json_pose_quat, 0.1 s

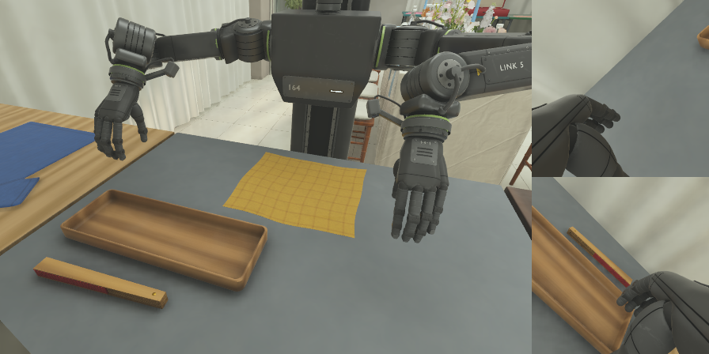R 517 -304 134, -1 1 -100, 100 3 -1, 63, tips 13 1 105, 18 76 106, 3 77 105, -10 77 102, -24 79 90. L 533 201 106, 0 0 -100, -100 0 0, 81, tips 13 10 103, 18 -89 104, 3 -90 105, -11 -90 102, -24 -88 86. Base. Camera 932 111 403, -79 -26 -55, -31 95 0
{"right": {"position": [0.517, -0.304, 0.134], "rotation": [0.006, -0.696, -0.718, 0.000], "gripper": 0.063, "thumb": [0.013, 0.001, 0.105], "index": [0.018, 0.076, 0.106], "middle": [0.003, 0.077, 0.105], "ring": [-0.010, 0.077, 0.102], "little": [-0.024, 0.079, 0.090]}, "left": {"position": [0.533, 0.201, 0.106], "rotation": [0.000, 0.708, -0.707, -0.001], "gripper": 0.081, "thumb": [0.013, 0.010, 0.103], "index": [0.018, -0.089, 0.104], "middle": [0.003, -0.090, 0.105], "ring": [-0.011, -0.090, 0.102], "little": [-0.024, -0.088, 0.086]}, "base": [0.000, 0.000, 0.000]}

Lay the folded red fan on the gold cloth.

{"right": {"position": [0.584, -0.280, 0.111], "rotation": [0.002, -0.680, -0.733, 0.000], "gripper": 0.051, "thumb": [0.013, 0.006, 0.105], "index": [0.018, 0.075, 0.106], "middle": [0.003, 0.073, 0.105], "ring": [-0.010, 0.072, 0.102], "little": [-0.024, 0.072, 0.092]}, "left": {"rotation": [0.001, 0.708, -0.707, -0.001]}}
